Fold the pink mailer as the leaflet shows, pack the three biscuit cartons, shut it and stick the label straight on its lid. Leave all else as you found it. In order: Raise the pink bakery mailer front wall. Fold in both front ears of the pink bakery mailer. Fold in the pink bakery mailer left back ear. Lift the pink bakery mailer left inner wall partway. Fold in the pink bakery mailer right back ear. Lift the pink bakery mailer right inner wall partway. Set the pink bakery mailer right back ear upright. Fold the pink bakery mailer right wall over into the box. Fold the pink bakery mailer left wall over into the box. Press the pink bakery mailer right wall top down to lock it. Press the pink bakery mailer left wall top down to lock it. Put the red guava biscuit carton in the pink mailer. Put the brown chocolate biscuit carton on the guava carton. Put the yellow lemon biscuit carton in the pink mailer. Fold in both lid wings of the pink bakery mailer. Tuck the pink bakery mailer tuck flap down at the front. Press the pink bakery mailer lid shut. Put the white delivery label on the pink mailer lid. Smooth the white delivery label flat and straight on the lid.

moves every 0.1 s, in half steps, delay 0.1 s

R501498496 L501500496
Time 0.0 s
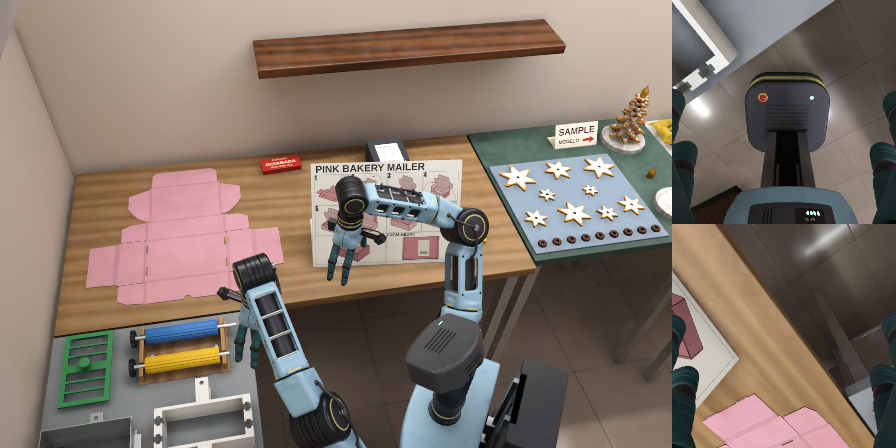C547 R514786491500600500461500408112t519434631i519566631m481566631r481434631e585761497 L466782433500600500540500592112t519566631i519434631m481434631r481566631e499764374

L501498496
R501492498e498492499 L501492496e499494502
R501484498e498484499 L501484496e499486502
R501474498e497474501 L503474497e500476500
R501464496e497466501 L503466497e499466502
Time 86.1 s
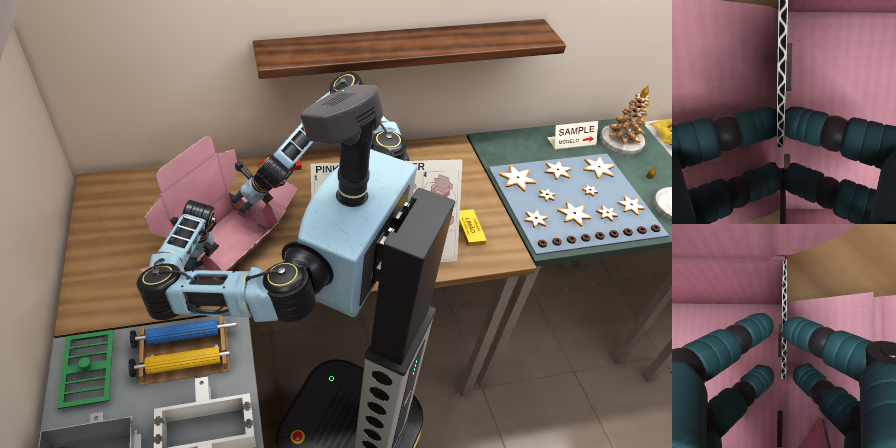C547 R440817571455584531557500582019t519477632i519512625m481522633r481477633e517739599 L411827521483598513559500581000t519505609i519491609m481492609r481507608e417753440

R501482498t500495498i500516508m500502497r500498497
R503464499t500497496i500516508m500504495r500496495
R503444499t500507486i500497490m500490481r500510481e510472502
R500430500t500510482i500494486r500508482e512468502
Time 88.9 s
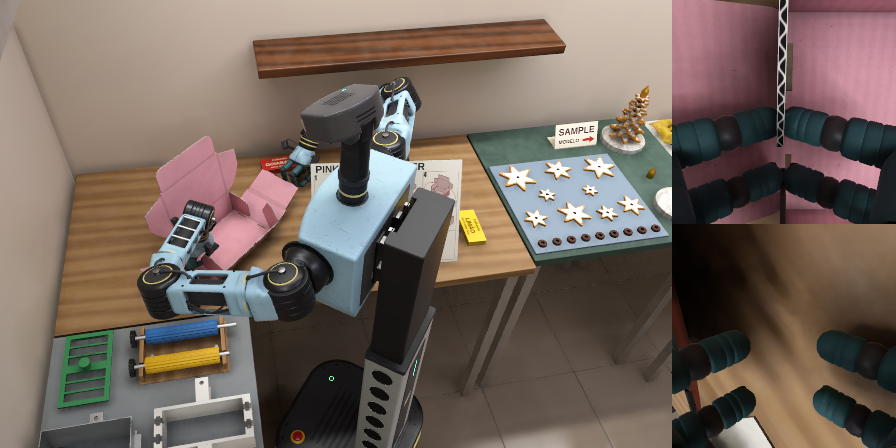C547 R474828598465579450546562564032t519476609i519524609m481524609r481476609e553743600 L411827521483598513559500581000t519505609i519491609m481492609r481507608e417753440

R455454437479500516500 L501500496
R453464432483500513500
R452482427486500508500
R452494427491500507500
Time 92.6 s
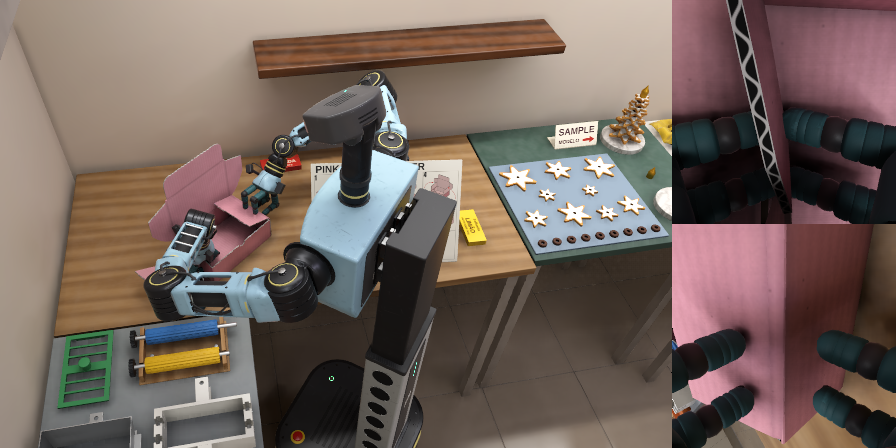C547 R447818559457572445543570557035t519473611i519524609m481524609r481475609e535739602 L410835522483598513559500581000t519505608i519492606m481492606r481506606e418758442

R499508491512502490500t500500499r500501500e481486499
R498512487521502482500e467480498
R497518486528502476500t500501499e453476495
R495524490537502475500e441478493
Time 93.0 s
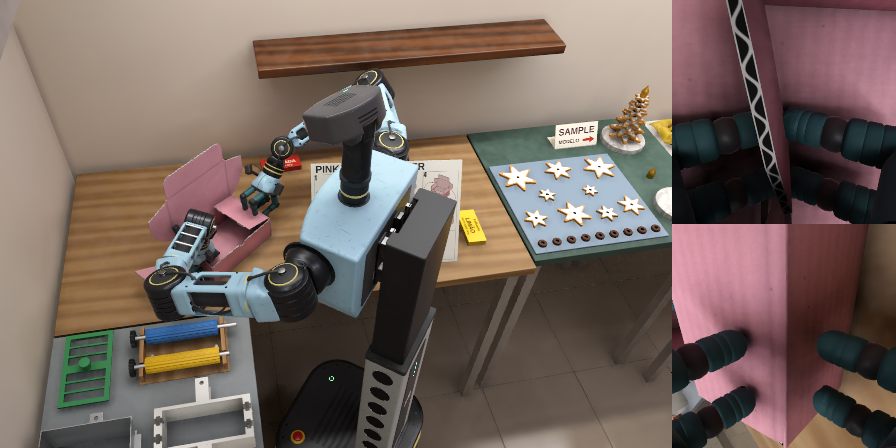C547 R447819558461577450547564561033t519474610i519524609m481524609r481476609e533738602 L410835522483598513559500581000t519505608i519492606m481492606r481506606e418758442

R492528497547502477500e438480490
R488528504557504483500e435488487
R483528511568506489500t500501500e435500487
R477524515576510491500e422502480
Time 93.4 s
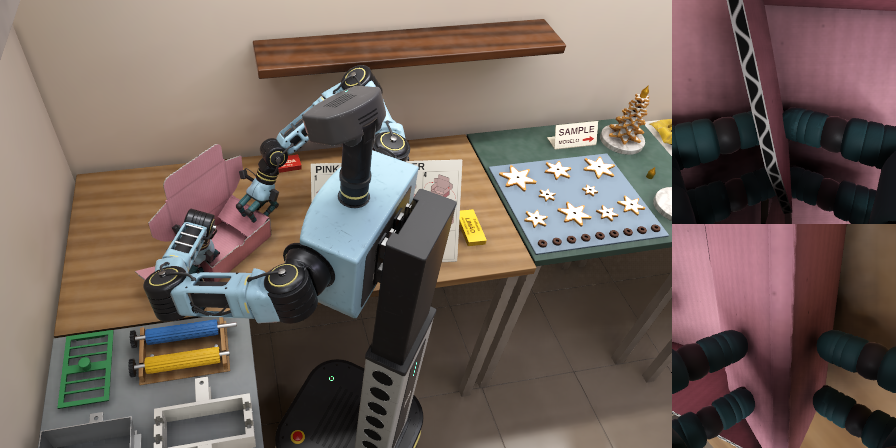C547 R447824558471593475555537575033t519475610i519524609m481524609r481476609e522735600 L410835522483598513559500581000t519505608i519492606m481492606r481506606e418758442

R474522518580514491500r500500501
R475518516573516493500 L501522496500500500500
R479510511553512496500r500501501
hold
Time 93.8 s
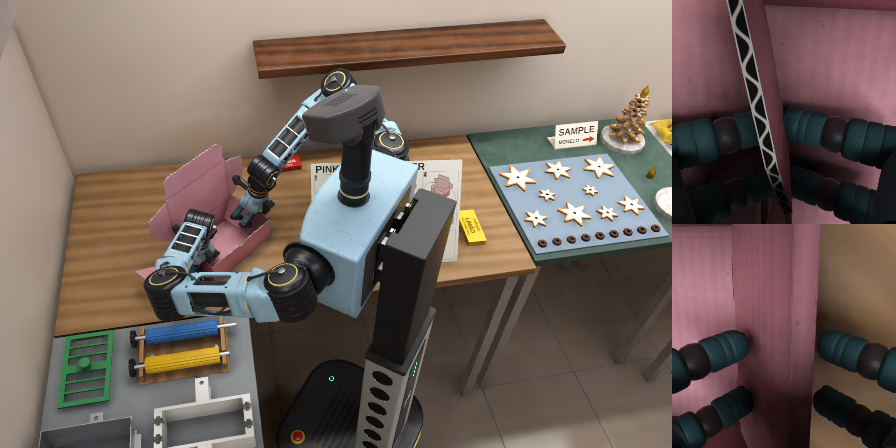C547 R443827561476596514561504579032t519476610i519524609m481524609r481475609e507735595 L410835522483598513559500580000t519505608i519492606m481492606r481506606e418758442

hold
hold
hold
R501508509501500503500t500503499i500496500m500496500r500501500
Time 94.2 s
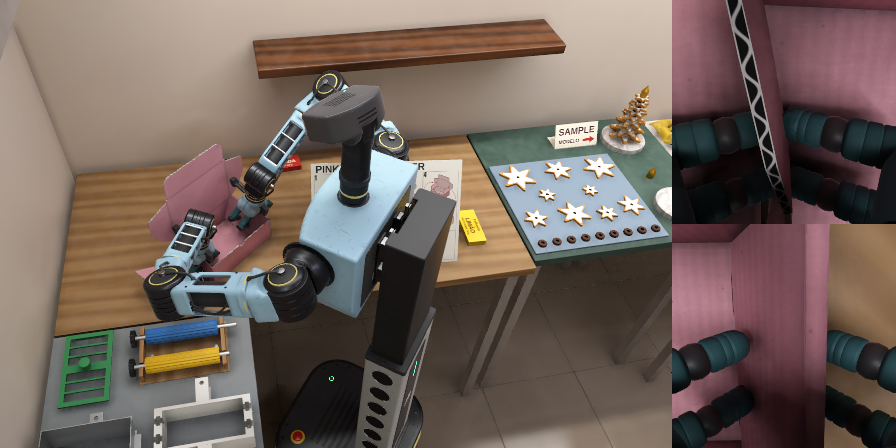C547 R443827561476595519562500578032t519476610i519524609m481524609r481475610e505735594 L410835522483598513559500580000t519505608i519492606m481492606r481506606e418757442

R502516513503500503500t500504499i500495500m500495500r500500499 Lt500494496i500510495m500509495r500492495
R502522518504500506500t500505500m500495500r500499500 L501514496t500491493i500514490m500513491r500487491
R501524520506500507500t500505500i500495500m500495500r500499500e507518505 L501506496i500515490m500514490r500487490
R503520516t500505500i500495500m500495500r500500501e514522507 L499500496t500491493
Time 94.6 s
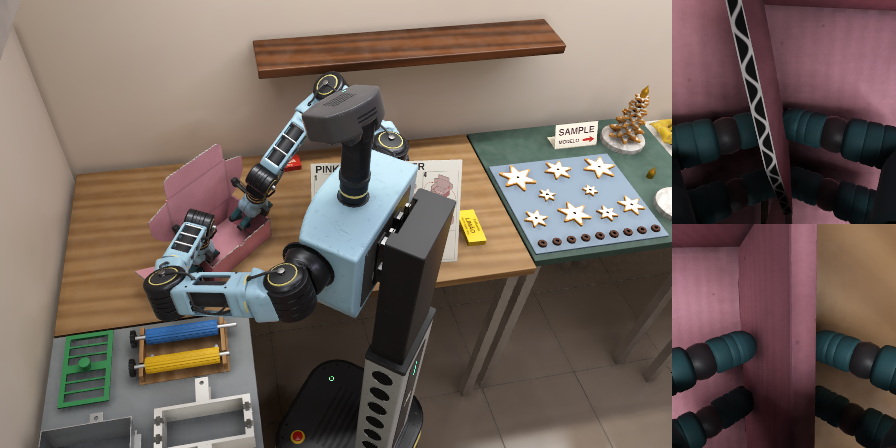C547 R443829564474594521562500578023t519480609i519519609m481519609r481475609e506736595 L410835522484598513559500581000t519505607i519492606m481493606r481506606e418757442

R502514511t500499500i500495500m500495500e514522507 L498494493
R504508506i500495500m500495500 L498494493
R503504503i500495500m500495500 L496494492
Ri500495500m500495500
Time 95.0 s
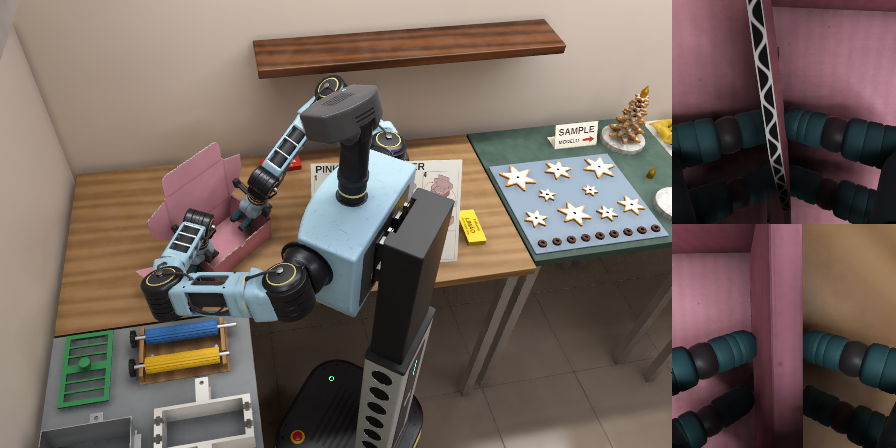C547 R443831565473594522562500578019t519479609i519514609m481514609r481475610e507739595 L410834521483598513559500580000t519505608i519492607m481493607r481506607e418757441

R504500501i500495500m500495500 L498500495
Rt500502499i500498499m500498499r500503499
Rt500507496i500493494m500492494r500511495
Rt500512493i500488489m500488489r500517490
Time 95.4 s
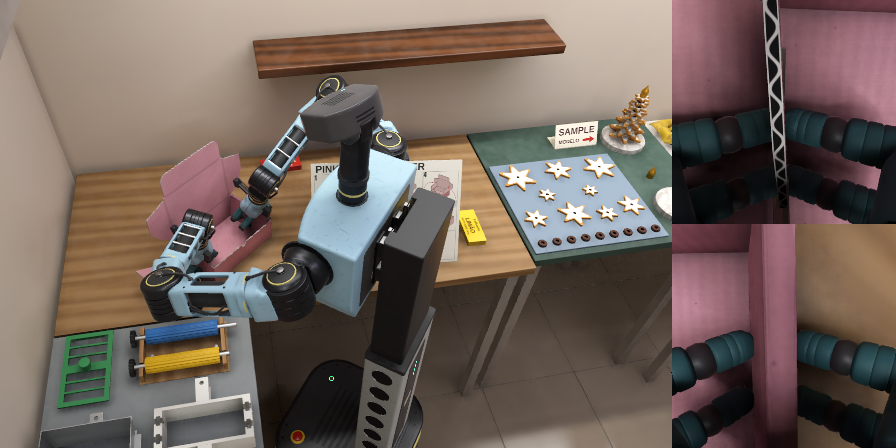C547 R443831566472594522562500578014t519480609i519510608m481510609r481477609e508739596 L410834521483598513559500580000t519505608i519493607m481493607r481506607e418757441

R501500498t500512492i500486488m500486488r500517489
Rt500510494i500487491m500487490r500511492
Rt500509495i500489494m500488493r500507496
Lt500495497i500508495m500507495r500493495
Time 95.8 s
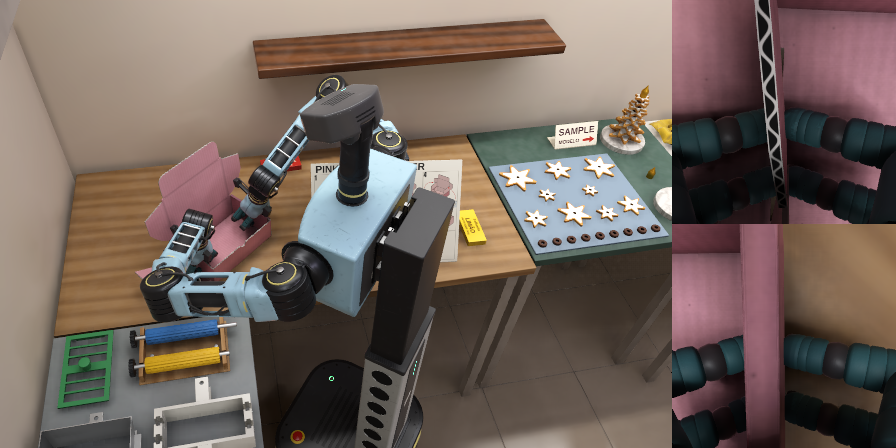C547 R443831566473594522562500578003t519486606i519505605m481505605r481485605e508739596 L409834521483598513559500580000t519505608i519493607m481493607r481506607e418757441

Ri500489493 Lt500501500i500500499m500500499r500501500
Ri500489492m500489491r500508495 Lt500502500i500498500m500498500r500502500
Lt500504500i500496500m500496500r500504500
Lt500510499i500489500m500490500r500510500
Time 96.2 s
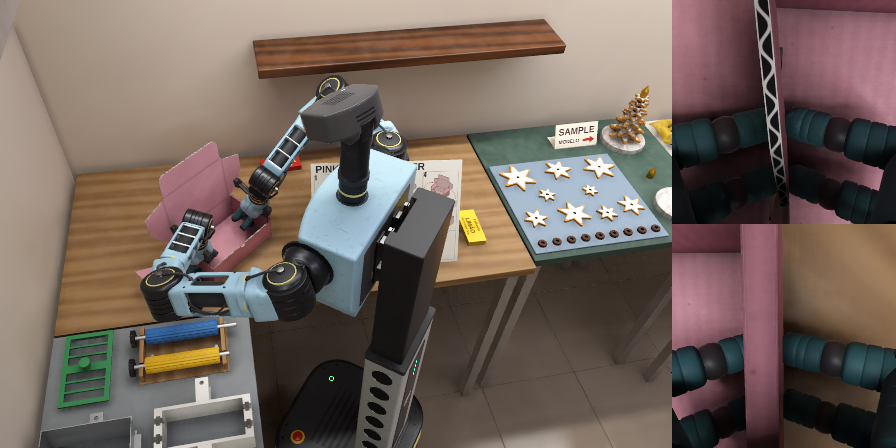C547 R443831566472594522562500579003t519485607i519505606m481505606r481485606e508739596 L409834521483598513559500581001t519508608i519490607m481491607r481508607e418757441

Lt500516500i500482502m500482502r500519501
Lt500515501i500487502r500514502
Lt500509501i500493501m500491502
Lm500494502
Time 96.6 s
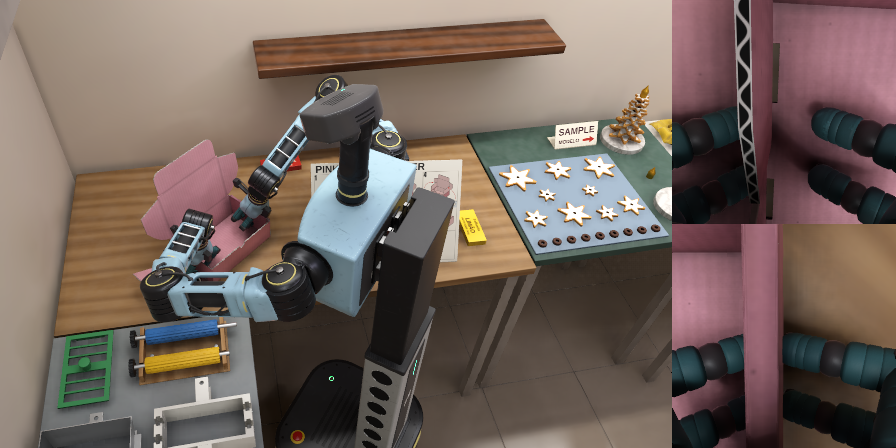C547 R443831566472594522562500579003t519485607i519505606m481504606r481485606e508739595 L410834521483598513559500581031t519524609i519476609m481477608r481523609e418757441

Lm500495502
L500498494m500494503
Rt500510493r500508495 L502492490500502500500
L505486485500504500500m500494503
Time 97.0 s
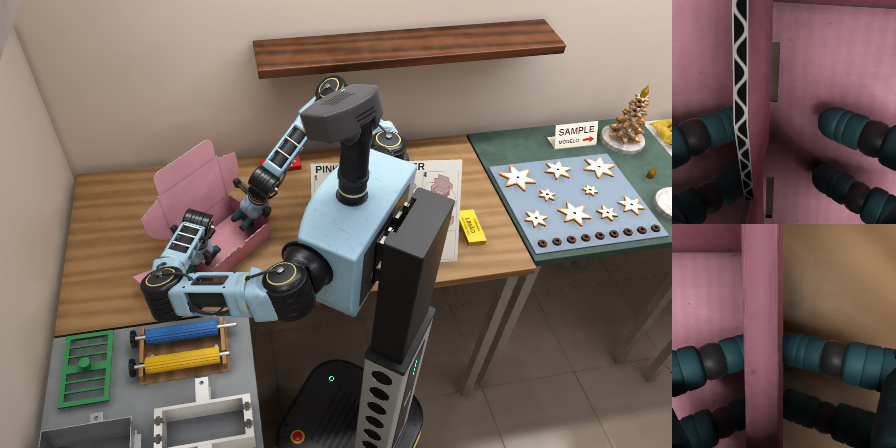C547 R443831566472594522562500579003t519485607i519504606m481504606r481485606e508739595 L409834520483598512559500581032t519524609i519476609m481476608r481524609e418756440

L511478481m500495503
L518470479500504500500
L525466479m500499500
L532464488m500501499
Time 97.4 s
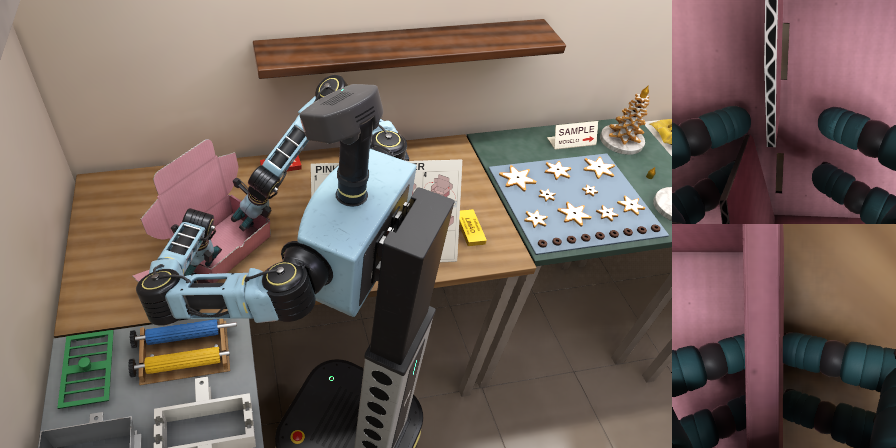C547 R443831566472594522562500578003t519485607i519505606m481504606r481485606e508739596 L412830517483598513561500579032t519524609i519476609m481473611r481524609e417754437

L537466503
L543472522m500501499
L547480541m500501499
L550488544
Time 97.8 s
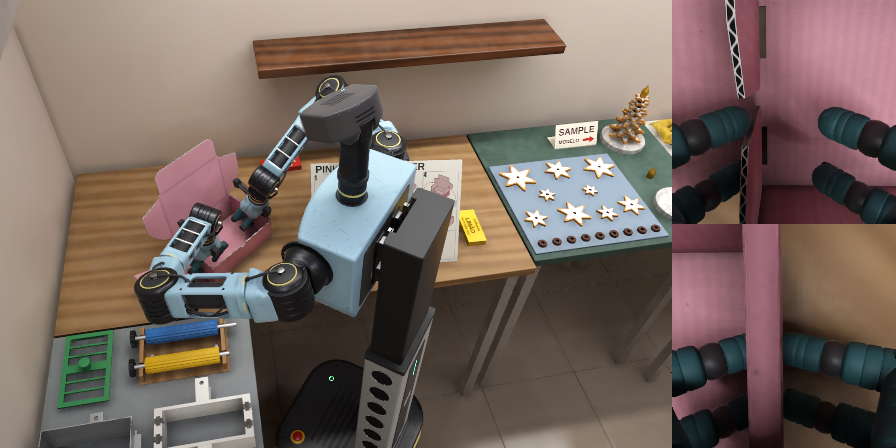C547 R443831566472594522562500579003t519485607i519505606m481504606r481485606e508739596 L417826519483598513561500579032t519524609i519476609m481474610r481524609e416753437

Ri500489490r500508496 L557494542m500502498
L555496529
L543498518
L517492506
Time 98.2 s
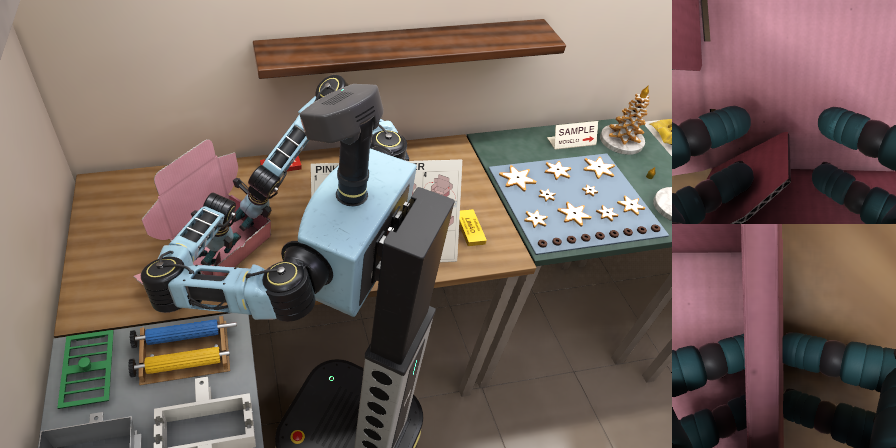C547 R443831566472594522562500579003t519485607i519505606m481504607r481485607e508739596 L425825525483598513561500579032t519524609i519476609m481475609r481524609e418754445

L491480501
L468460495
L452438487
L437430462508500490500
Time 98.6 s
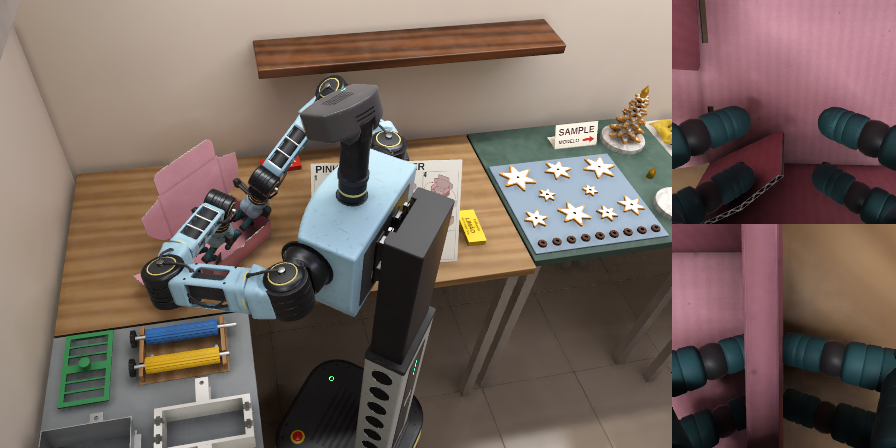C547 R443831566472594522562500579003t519485607i519505606m481504607r481485607e508739596 L422820525484598513561500579032t519524609i519476609m481475609r481524609e417751444

L426436424517504472500
L412444391527506456500m500500501
L405452369533506446500
Rt500510492r500507497 L400458366533506444500
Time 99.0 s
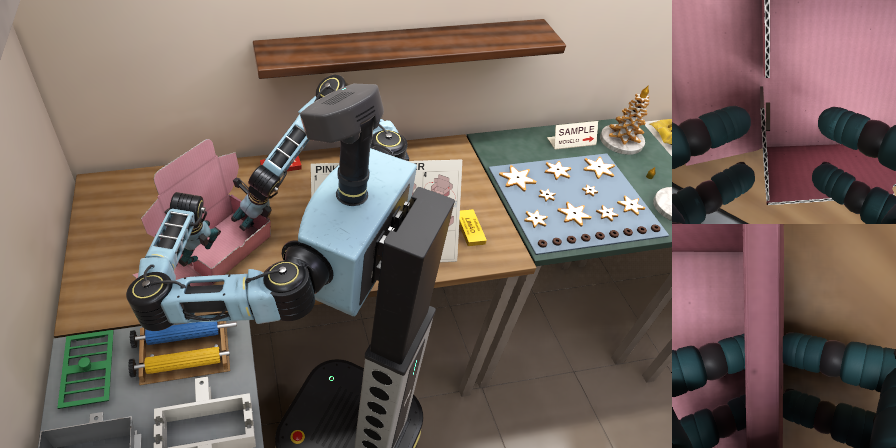C547 R443831566472594522562500578003t519485607i519505606m481504606r481485607e508739596 L412811515499598521562484577032t519524609i519476609m481476609r481524609e415749430

L398466371533506446500
L391484384529504455500
R502500501 L384506398522502468500
R502502501 L385534418516502478500
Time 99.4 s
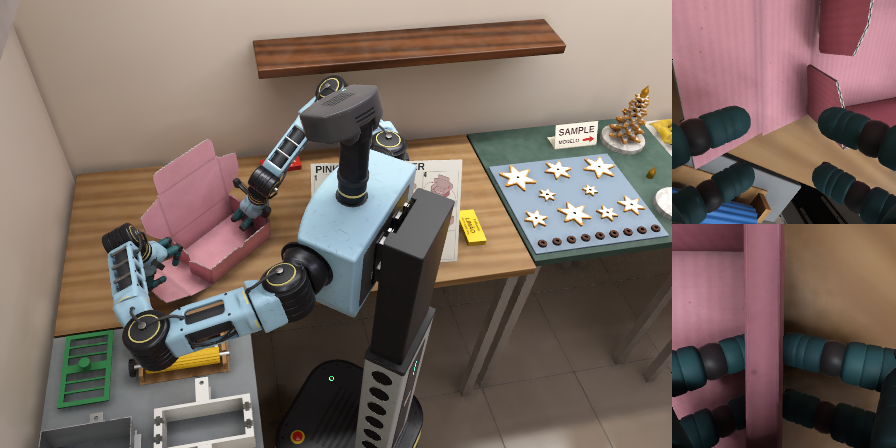C547 R443831566472594522562500578003t519486607i519505606m481504606r481484607e508739596 L396806495526589537555455570032t519524609i519476609m481475610r481524609e418750408

R502508501 L399558438511500487500
R502508501 L426582462507500492500
L455600484506500496500
L478592496505500498500
